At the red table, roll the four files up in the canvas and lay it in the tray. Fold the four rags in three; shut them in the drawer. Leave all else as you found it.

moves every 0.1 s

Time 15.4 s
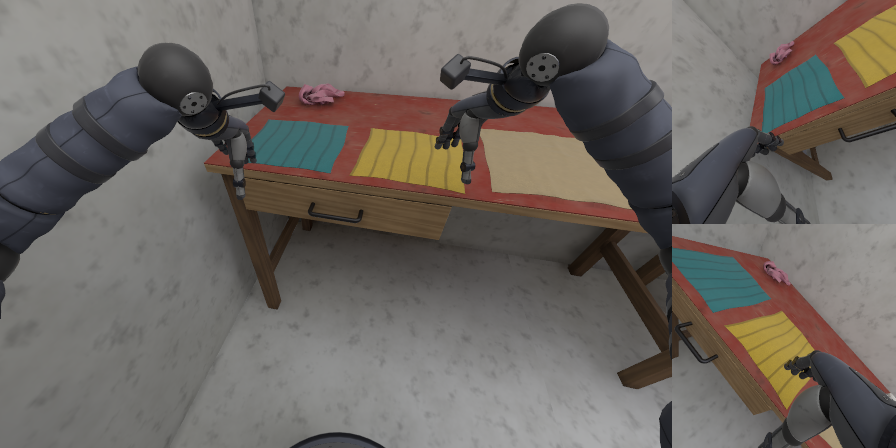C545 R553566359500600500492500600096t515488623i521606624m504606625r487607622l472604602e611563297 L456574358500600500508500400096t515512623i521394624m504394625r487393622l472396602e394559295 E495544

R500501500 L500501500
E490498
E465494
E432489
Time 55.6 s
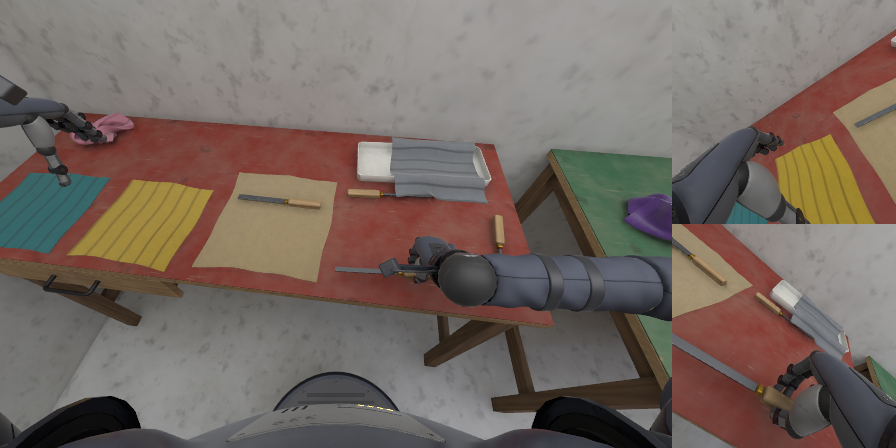C555 R541635315500600500511500599017t515529624i524559626m506561625r490542556l478542551e619579280 L383582345500600500502500400096t515512623i521394624m504394625r487393622l472396602e361553246 E500554

R468497523500501500500e469509533
R463499526e463510534
R461500528500501500500
R460500528
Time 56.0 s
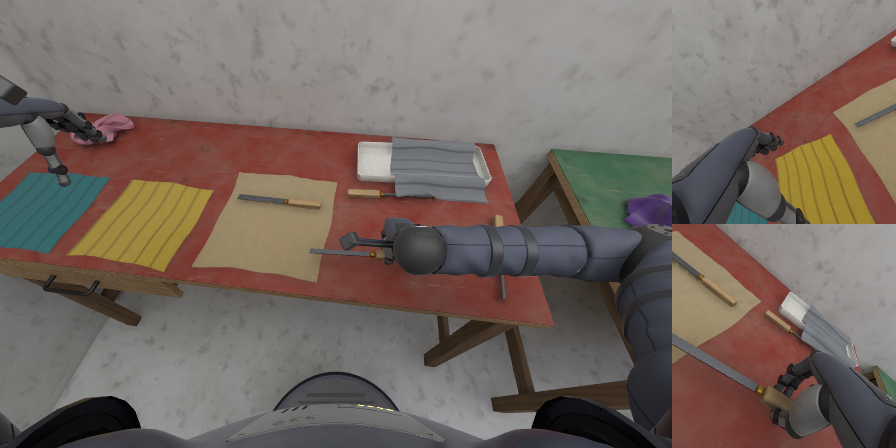C555 R526634326500600500513500599017t515529624i524559626m506561625r490542556l478542551e604583294 L383582345500600500502500400096t515512623i521394624m504394625r487393622l472396602e361552246 E500554

R460500528500501500500
R460500528e458502524
R460499528501501500500
R460499528501501500500
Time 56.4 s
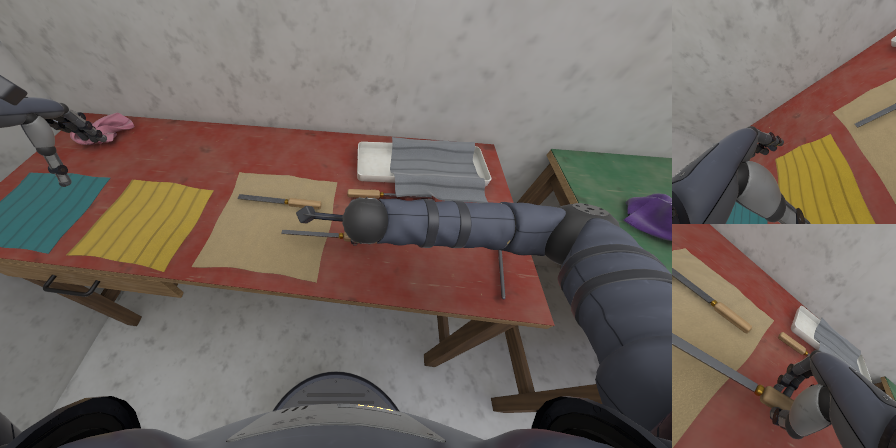C555 R508633338500600500514500599017t515529624i524559626m506561625r490542556l478542551e586585304 L383582345500600500502500400096t515512623i521394624m504394625r487393622l472396602e361552246 E500554

R460500528500501500500t504523492r500501499
R460500528e457497513
R460500528501501501500e457495511
R461500528e457496508
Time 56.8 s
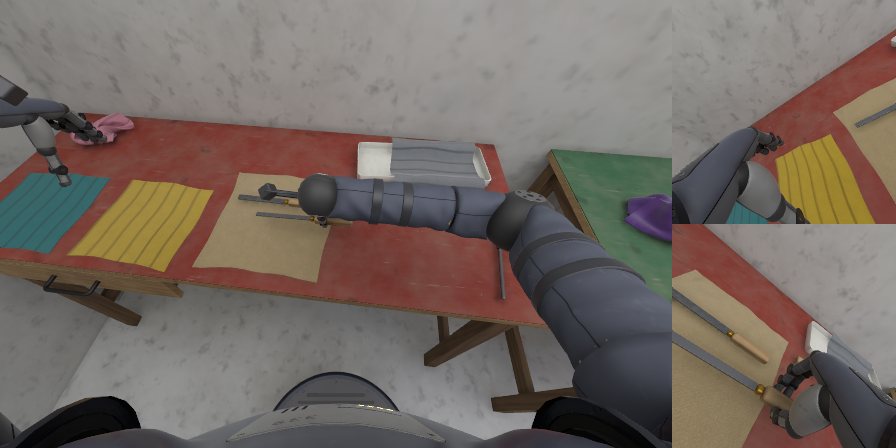C555 R491633351500600499516501599017t515529624i524560626m506561625r490543556l478542551e566584310 L383582345500600500502500400096t515512623i521394624m504394625r487393622l472396602e361552246 E500554

R464499526501501500500e459495506
R468499524e462494503
R473502520e467495501
R478505515501501501500
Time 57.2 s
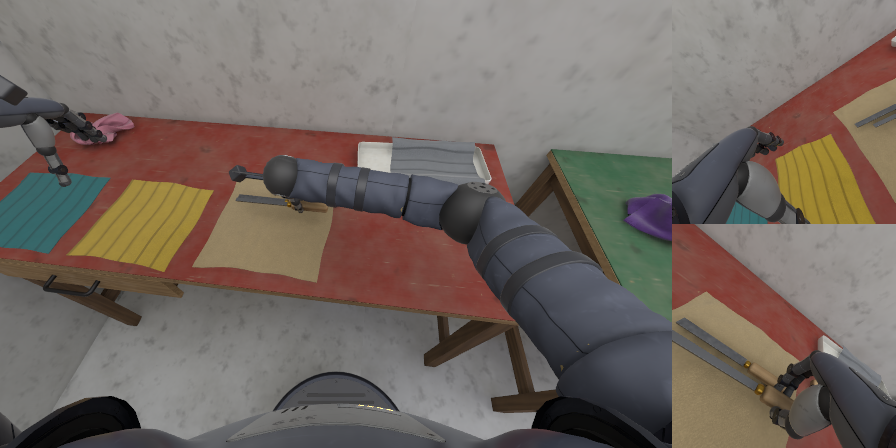C555 R476633361501600500517500599017t515529624i524560626m506561625r490543556l478542551e549582312 L383582345500600500502500400096t515512623i521394624m504394625r487393622l472396602e361552246 E500554

R485510511
R491514507
R495517504
R498517502
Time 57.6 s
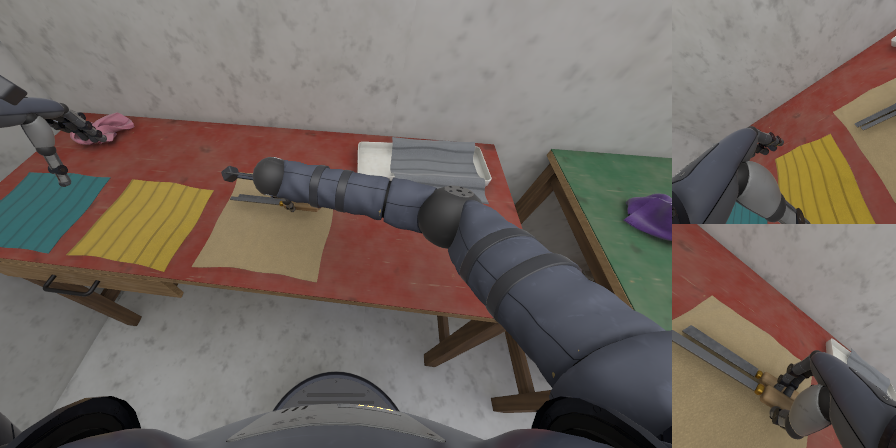C555 R471638365500600500517500598017t515529624i524560626m506561625r490543556l478542551e542583310 L383582345500600500502500400096t515512623i521394624m504394625r487393622l472396602e361552246 E500554

R500518500
R501518500
R500515500
R500511500
